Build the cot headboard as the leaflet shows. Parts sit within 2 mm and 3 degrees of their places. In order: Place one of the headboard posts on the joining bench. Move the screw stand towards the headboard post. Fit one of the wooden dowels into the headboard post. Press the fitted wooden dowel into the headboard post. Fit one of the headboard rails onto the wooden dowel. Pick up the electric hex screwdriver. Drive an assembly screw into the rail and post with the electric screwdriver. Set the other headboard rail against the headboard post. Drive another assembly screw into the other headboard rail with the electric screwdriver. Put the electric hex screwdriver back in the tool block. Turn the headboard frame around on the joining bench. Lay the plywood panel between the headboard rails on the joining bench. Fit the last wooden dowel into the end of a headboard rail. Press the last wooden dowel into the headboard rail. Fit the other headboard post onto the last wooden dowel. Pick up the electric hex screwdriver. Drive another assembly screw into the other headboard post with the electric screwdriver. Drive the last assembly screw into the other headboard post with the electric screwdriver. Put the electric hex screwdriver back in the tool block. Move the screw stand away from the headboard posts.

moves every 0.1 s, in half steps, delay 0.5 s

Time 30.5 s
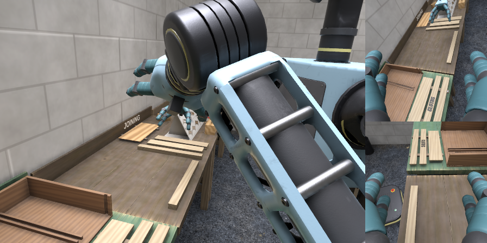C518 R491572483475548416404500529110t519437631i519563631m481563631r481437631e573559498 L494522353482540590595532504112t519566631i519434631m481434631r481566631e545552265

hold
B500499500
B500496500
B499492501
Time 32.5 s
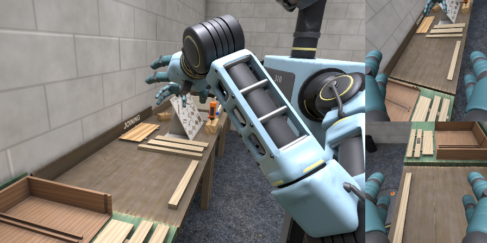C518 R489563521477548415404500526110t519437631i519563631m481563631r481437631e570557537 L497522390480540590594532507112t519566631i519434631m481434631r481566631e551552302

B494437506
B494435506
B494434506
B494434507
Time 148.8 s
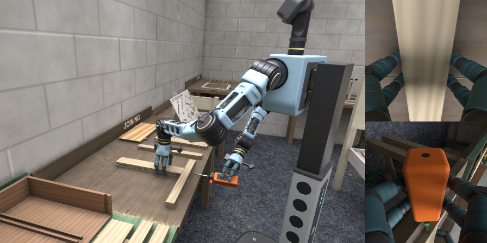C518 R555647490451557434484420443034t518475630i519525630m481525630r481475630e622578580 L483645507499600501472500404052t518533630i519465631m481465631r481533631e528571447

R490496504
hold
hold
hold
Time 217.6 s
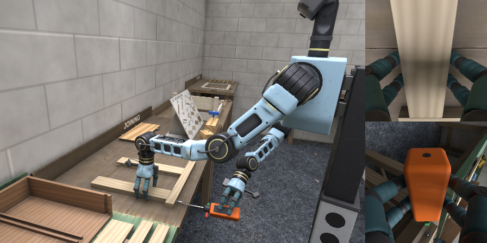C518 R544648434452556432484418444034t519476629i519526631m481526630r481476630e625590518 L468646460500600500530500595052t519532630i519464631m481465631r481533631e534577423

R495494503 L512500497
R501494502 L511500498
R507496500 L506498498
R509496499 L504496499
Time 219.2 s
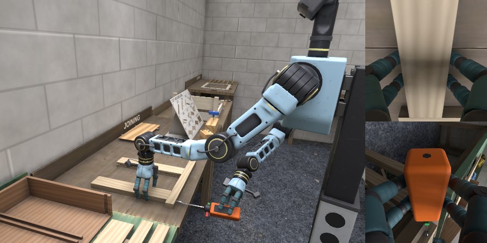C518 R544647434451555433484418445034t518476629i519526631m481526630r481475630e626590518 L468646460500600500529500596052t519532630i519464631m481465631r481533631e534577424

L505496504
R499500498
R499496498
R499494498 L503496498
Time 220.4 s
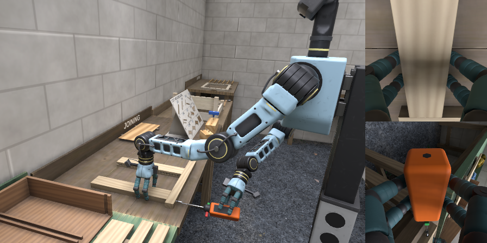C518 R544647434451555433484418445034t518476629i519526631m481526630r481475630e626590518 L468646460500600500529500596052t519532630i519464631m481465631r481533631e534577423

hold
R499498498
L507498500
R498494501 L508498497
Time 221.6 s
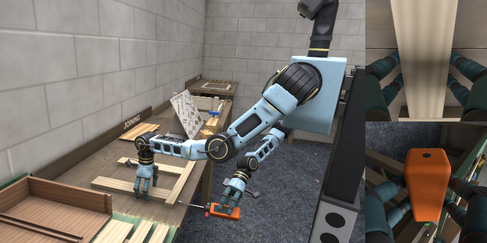C518 R544647434451555432484418445034t519476629i519526631m481526630r481476630e626590518 L468646460500600500529500596052t519532630i519464631m481465631r481533631e534577424

hold
R488496508
R487496509
R497498502
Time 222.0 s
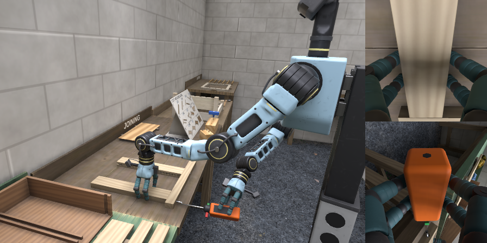C518 R544647434452556432484418445034t519476629i519526631m481526630r481476630e625590518 L468646460500600500530500596052t519532630i519464631m481465631r481533631e534577423

hold
hold
R513498498 L502498499
R525498495 L500498500
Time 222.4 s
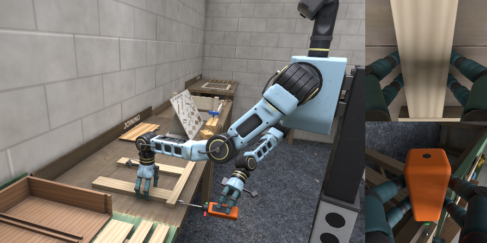C518 R542647435451555432484418445034t518476629i519526631m481526630r481476630e624589519 L469646460500600500529500596052t519532630i519464631m481465631r481533631e535578423

R533498492 L498496501
R535496491 L496494501
R527498494
hold
hold
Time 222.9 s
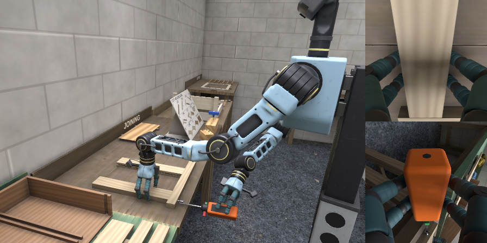C518 R542647435451555432484418445034t518476629i519526631m481526630r481476630e624590519 L469646460500600500529500596052t519532630i519464631m481465631r481533631e535578423

hold
hold
hold
hold
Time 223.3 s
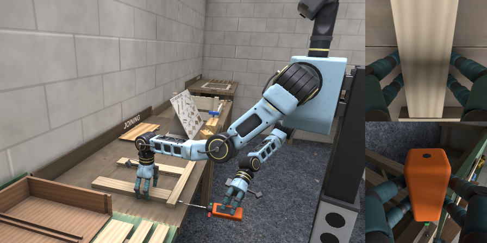C518 R547647434451555433484418445034t518476629i519526631m481526630r481476630e629591518 L468646460500600500529500596052t519532630i519464631m481465631r481533631e534577423

R503496501 Lt499477493i500538487m500537487r500464487
Lt500501500i500501500m500499500r500499500
Lt500502500i500498500m500498500r500502500
Lt501504500i500496500m500496500r500504500
Lt500510500i500491500m500491500r500511500
Lt500515501i500486500m500487500r500515500
L503498501t499511501i500491500m500491500r500511500
Li500496500m500496500
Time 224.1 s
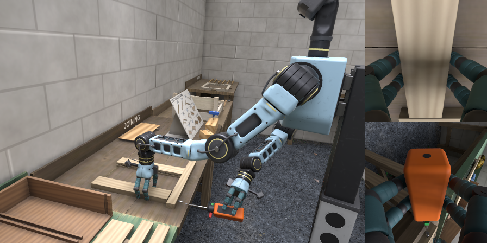C518 R548647434451555433484418445034t518476629i519526631m481526630r481476630e629591518 L468646460500600500529500596055t519534630i519463631m481463631r481534631e534577423

Lt499500500r500501500
Li500501500
L503478501
L503440501
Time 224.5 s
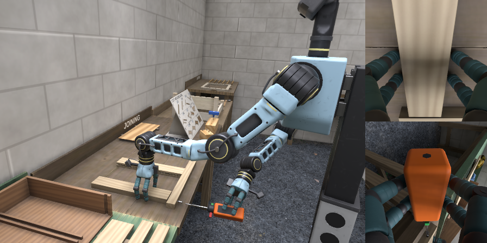C518 R548647434451555433484418445034t518476629i519526631m481526630r481476630e629591518 L468645460500600500529500596072t519543630i519455631m481456631r481543631e534577423

L503426501
L504442499
R503498501
hold
L503496501
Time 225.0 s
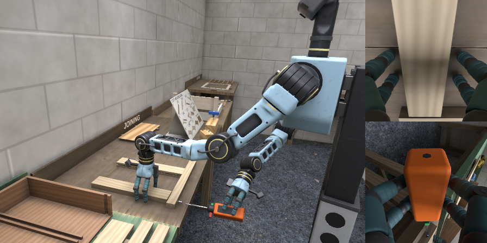C518 R548647434451555433484418445034t518476629i519526631m481526630r481476630e629591518 L468645460500600500529500596081t518548631i519451631m481451631r481548631e534577423

hold
L504496499500504500500
R502498503 L517492493506524501500e508510473
R503498508 L533486485511548502500
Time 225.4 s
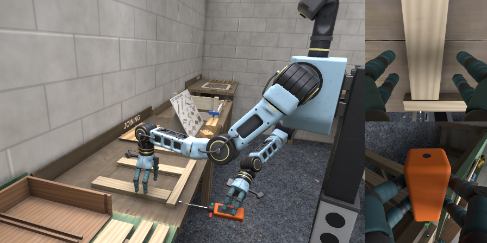C518 R548647433451555433484418445034t518476629i519526631m481526630r481476630e629591518 L468636460500600500529500596080t518548631i519451631m481451631r481548631e535578422

L546480478514566503500
L552478477517576503500
L552478477517578503500
L552478477518580502500
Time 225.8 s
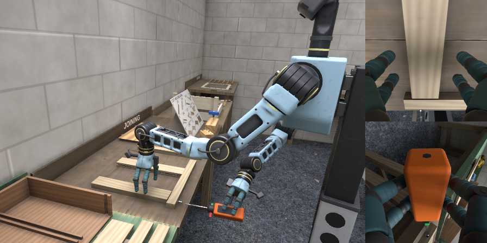C518 R548647434451555433484418445034t518476629i519526631m481526630r481476630e629591518 L468635460500600500529500596080t518548631i519451631m481451631r481548631e535578422

L550480478516580502500
L549482479514580503500
L546482478511580502500
L543484481509580503500
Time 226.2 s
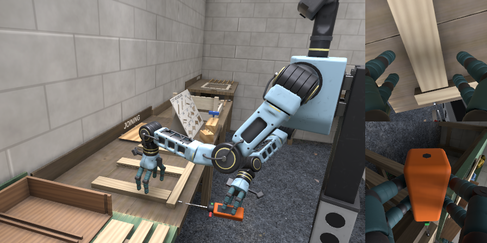C518 R548647434451555433484418445034t518476629i519526631m481526630r481476630e629591519 L474633457499600507557495582080t518548631i519451631m481451631r481548631e539582413

L541486482506580505500
L538490484506580508500
L534492486504580509500
L533494487501578512500
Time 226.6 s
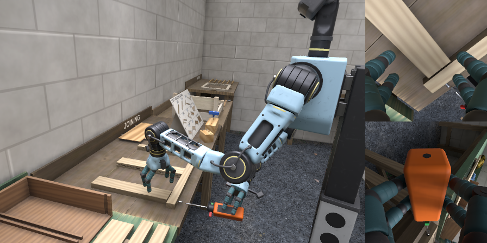C518 R548647434451555433484418445034t518476629i519526631m481526630r481476630e629591519 L482630454503599516589490544080t518548631i519451631m481451631r481548631e544584400

L529496490498578511500
L528498491496578512500
L529500492496578512500
L530500491496578512500
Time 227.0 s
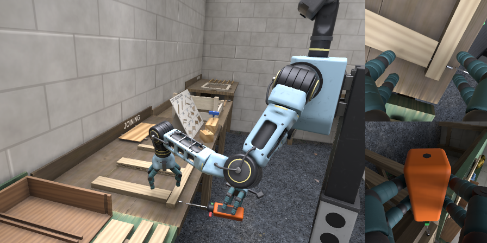C518 R548647434451555433484418445034t518476629i519526631m481526630r481476630e629591519 L489628451507598517600493500080t518548631i519451631m481451631r481548631e544582393

L532502490496578512500
L533502492496580512500
L534502494497580509500
L536504492496580508500
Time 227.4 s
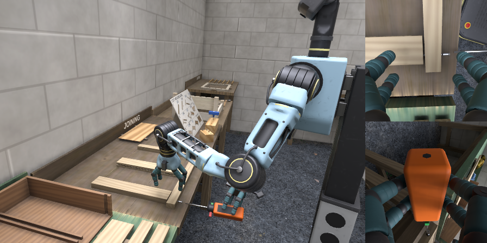C518 R548647434451555433484418445034t518476629i519526631m481526630r481476630e629591519 L492627449507599514593499463080t518548631i519451631m481451631r481548631e543580388

L536504492496578508500
L537504494496578508500
L539506493495578506500
L540506495495580506500
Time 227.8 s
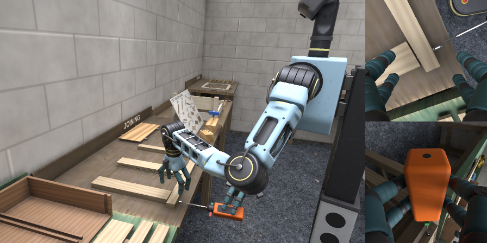C518 R548647434451555433484418445034t518476629i519526631m481526630r481476630e629591519 L497628448505599509568504426080t518548631i519451631m481451631r481548631e543577383

L540506495495580506500
L539506493495576506500
L528504495495554503500
L518500498
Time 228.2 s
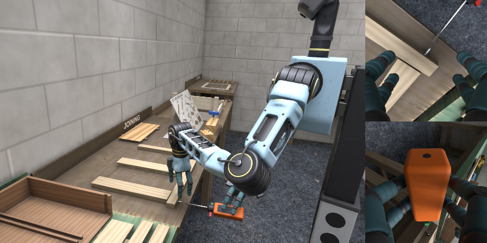C518 R548647434451555433484418445034t518476629i519526631m481526630r481476630e629591519 L503629446503600505523504403080t518548631i519451631m481451631r481548631e541573378

hold
L504498499500504500500
hold
hold
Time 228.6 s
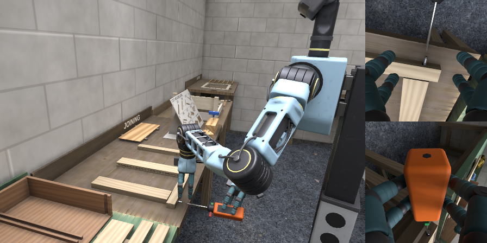C518 R548647434451555433484418445034t518476629i519526631m481526630r481476630e629591519 L508630445500600501485501401080t518548631i519451631m481451631r481548631e540570375

hold
L484496508500476500500
L464492515500452500500
L449490521500432500500
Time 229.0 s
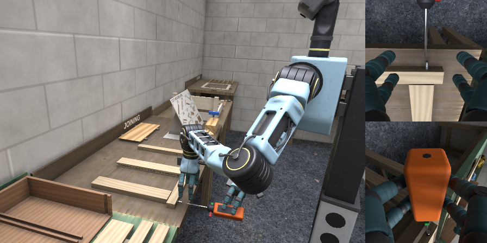C518 R548647434451555433484418445034t518476629i519526631m481526630r481476630e629591519 L510630445500600500472500404080t518548631i519451631m481451631r481548631e540569375

L444488521500424500500
L443488522501422502500
L444488521501422502500
L446490520501424502500
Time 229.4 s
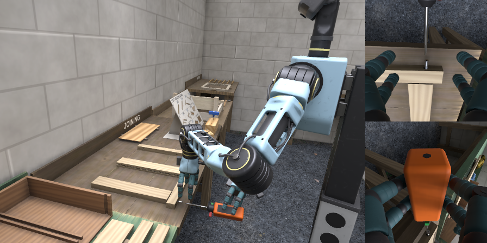C518 R548647434451555433484418445034t518476629i519526631m481526630r481476630e629591519 L509630445500600500477500403080t518548631i519451631m481451631r481548631e540569375

L449490521500424500500
L451492521498424501500
L453496520498422501500
L456498520499422503500
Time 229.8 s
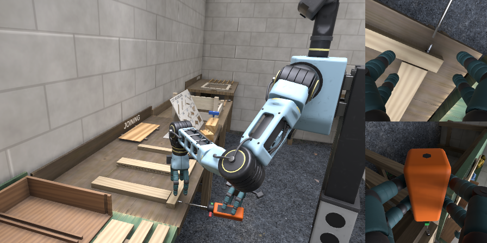C518 R548647434451555433484418445034t518476629i519526631m481526630r481476630e629591519 L499628449500600500519500402080t518548631i519451631m481451631r481548631e538573382

L460498520501422502500
L462500519501424502500
L465502519501424502500
L466504518499424503500
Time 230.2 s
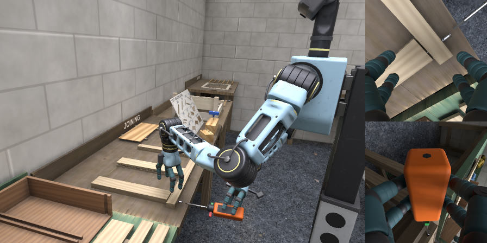C518 R548647434451555433484418445034t518476629i519526631m481526630r481476630e629591519 L490627452501600500558500419080t518548631i519451631m481451631r481548631e537576390

L471506518499424503500
L474506515499422503500
L476506514501422502500
L477506513500422500500
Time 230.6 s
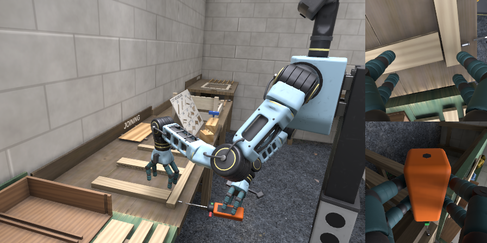C518 R548647434451555433484418445034t518476629i519526631m481526630r481476630e629591519 L483627455501600500587500451080t518548631i519451631m481451631r481548631e536578398

L478506510500424500500
L480506509500424500500
L483506507499424503500
L485506506499422503500
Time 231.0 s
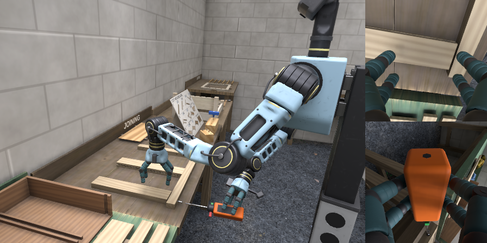C518 R548647434451555433484418445034t518476629i519526631m481526630r481476630e629591519 L478629457500600500600500493080t518548631i519451631m481451631r481548631e535579406

L486506505498424501500
L488508503500424500500
L487510502500426500500
L488512503501430502500
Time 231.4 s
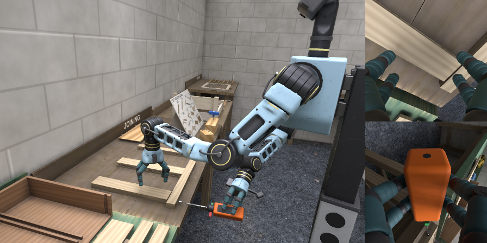C518 R548647434451555433484418445034t518476629i519526631m481526630r481476630e629591519 L474630459501600500594499535080t518548631i519451631m481451631r481548631e535579412

L489518502498434501500
L492530503498440501500
L494542502498448501500
L496558501501464502500
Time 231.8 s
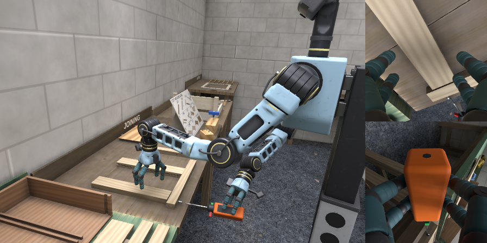C518 R548647434451555433484418445034t518476629i519526631m481526630r481476630e629591519 L471631460500600500570500571080t518548631i519451631m481451631r481548631e535579417

L500564500
L502550499
hold
hold
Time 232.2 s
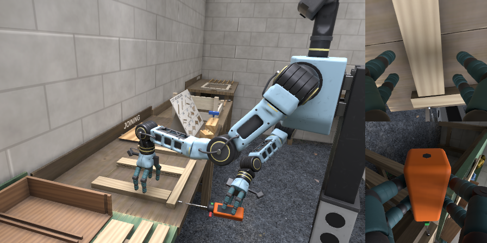C518 R548647434451555433484418445034t518476629i519526631m481526630r481476630e629591519 L469635460500600500540500592080t518548631i519451631m481451631r481548631e535578422

L503500501498500501500
hold
hold
L503498501
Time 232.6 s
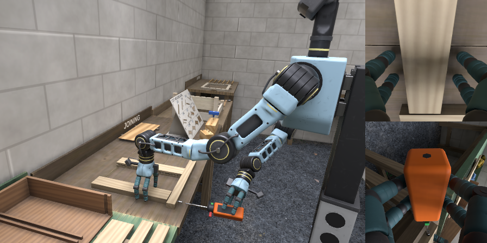C518 R548647434451555433484418445034t518476629i519526631m481526630r481476630e629591519 L468645460500600500528500596080t518548631i519451631m481451631r481548631e535578424

Lt500488500i500511500m500511500r500487500
Li500512500
Lt500488500i500511500m500511500r500488500
L503498501t500495500i500511500m500511500
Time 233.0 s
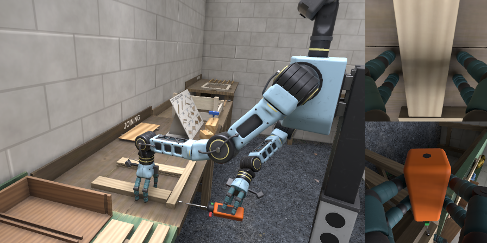C518 R548647434451555433484418445034t518476629i519526631m481526630r481476630e629591519 L468645460500600500528500596080t518548631i519451631m481451631r481548631e535578424

Lt500495500i500505500m500505500r500495500
Lt500499500i500501500m500501500r500498500
Lt500481496i500526494m500526494r500472493
Lt500464488i500550478m500550478r500449477
Lt500455478i500562460m500562460r500439459
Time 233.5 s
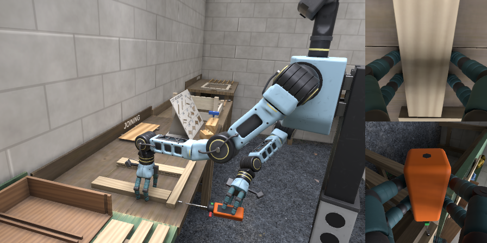C518 R548647434451555433484418445034t518476629i519526631m481526630r481476630e629591519 L468645460500600500528500596058t518536631i519462631m481461631r481536631e535577424

Li500561459
Lm500561459r500442460
Lt501458480
hold
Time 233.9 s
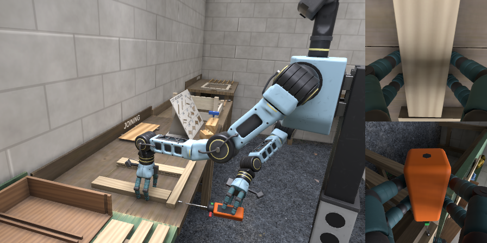C518 R548647434451555433484418445034t518476629i519526631m481526630r481476630e629591519 L468646460500600500528500596054t518534631i519464631m481464631r481534631e535577425

hold
L506496501501498502500
hold
hold
L506498501
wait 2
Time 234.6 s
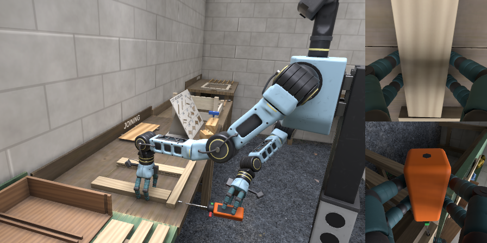C518 R548647434451555433484418445034t518476629i519526631m481526630r481476630e629591519 L468646460500600499528500596052t519532630i519464631m481464631r481532631e535577425

hold
R495498503499500503500
R489498505
R488498503
R492498503
hold
